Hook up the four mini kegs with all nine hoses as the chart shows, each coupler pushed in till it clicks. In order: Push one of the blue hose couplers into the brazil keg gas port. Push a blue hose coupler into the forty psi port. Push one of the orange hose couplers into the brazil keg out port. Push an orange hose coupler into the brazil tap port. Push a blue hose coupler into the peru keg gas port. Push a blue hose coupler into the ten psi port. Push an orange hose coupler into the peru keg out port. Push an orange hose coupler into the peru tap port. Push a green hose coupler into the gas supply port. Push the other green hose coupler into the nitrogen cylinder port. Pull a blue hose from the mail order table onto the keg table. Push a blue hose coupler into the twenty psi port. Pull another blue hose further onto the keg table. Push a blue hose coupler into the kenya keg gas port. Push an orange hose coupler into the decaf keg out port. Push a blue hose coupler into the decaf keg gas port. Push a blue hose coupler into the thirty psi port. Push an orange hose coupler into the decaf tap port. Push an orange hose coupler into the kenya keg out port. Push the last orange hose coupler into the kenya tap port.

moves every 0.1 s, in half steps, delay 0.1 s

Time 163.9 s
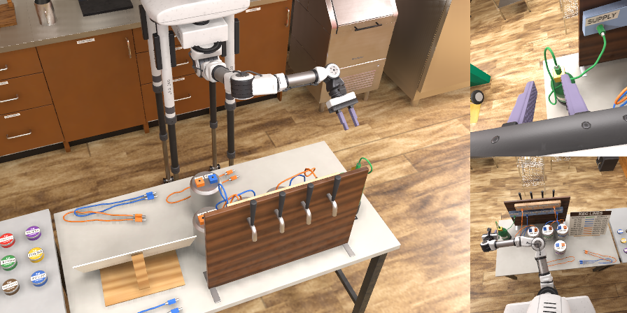C545 R615829623537559429410506458036e509794637

R390458463502490494500
R383478445501492496500
R382490440501492496500
R381496436501492496500
R381500436501494498500
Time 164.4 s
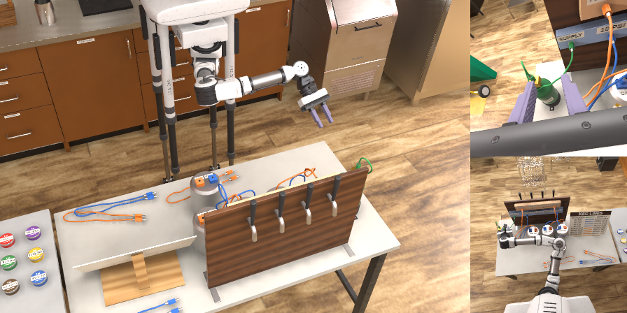C545 R583821611547558434414511450036e468796628

R380500438500494500500
R382500440501494502500
R379502442503494505500
R379502442502494507500e381514542
R379500443502494509500e388500552
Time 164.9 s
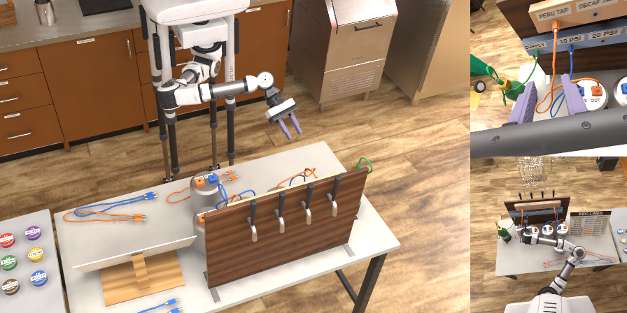C545 R552821595549560437417510445036e434802634

R378500447503494511500e400502555
R375502449504494514500e413514553
R375504449504494514500e423518551
R375506449506494514500
R375508449506494516500
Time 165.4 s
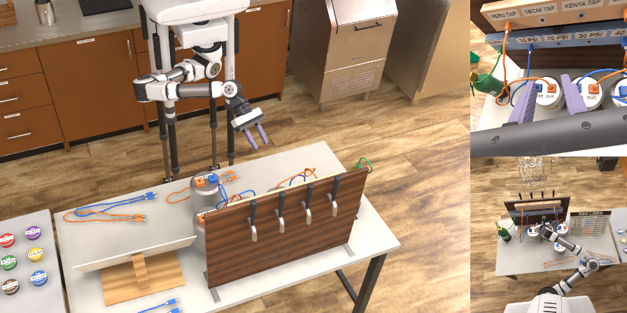C545 R520822582545568442420503440036e412805648

R379514450510494517500
R388522454512498516500
R414538466519502516500
R446546477521506514500
R477534487514506510500
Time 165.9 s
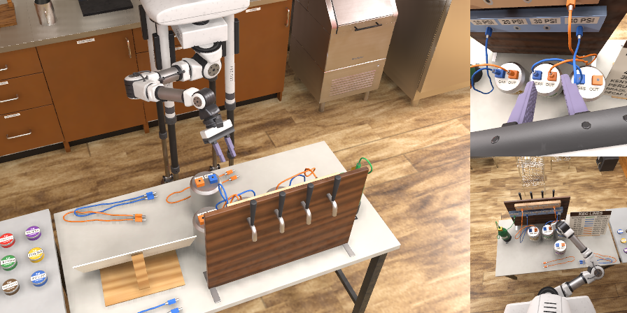C545 R495829572536580453420500440036e406807653

R493514496
hold
hold
hold
B500499500
B500496500
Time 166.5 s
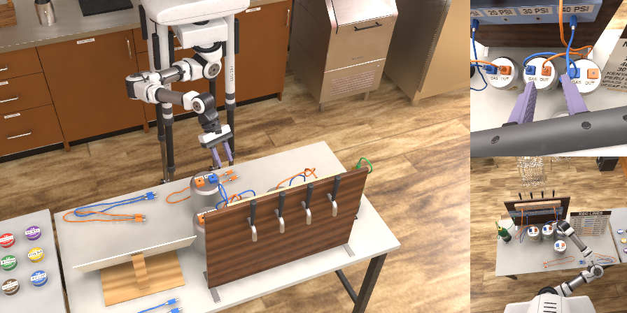C545 R494830571534582454419500441036e406807653

B501493500
B502490500
B502488500
B502485500
B503482500
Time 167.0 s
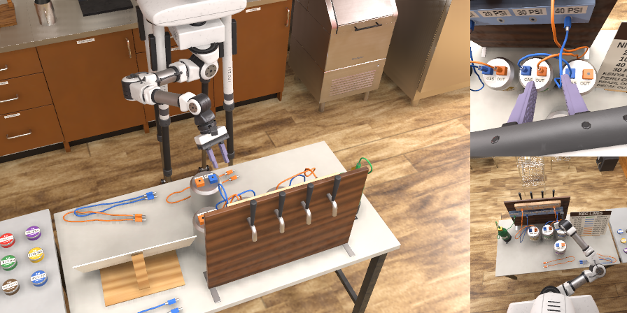C545 R489830569534582454419500441036e402807650

B504479500
B504476500
B504474500
B505472500
B505469500
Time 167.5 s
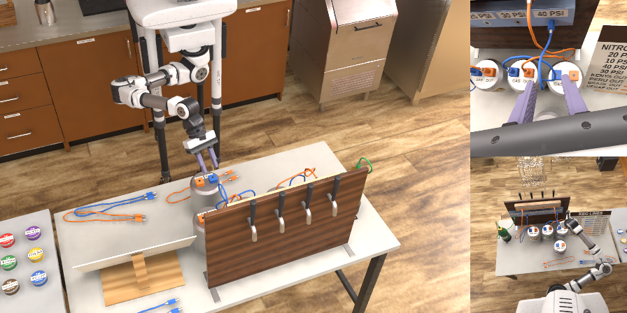C545 R478830562534582453419500441036e391807644

B506467500
B506465500
B506463500
B506461500
B507460500
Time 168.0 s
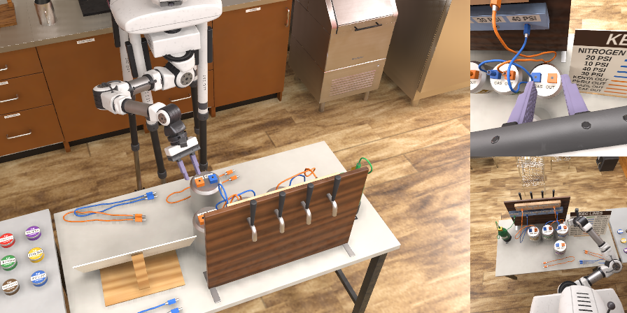C545 R462830553534582454419500441036e374807634

B508459500
B508457500
B507456500
B507455500
B508454500
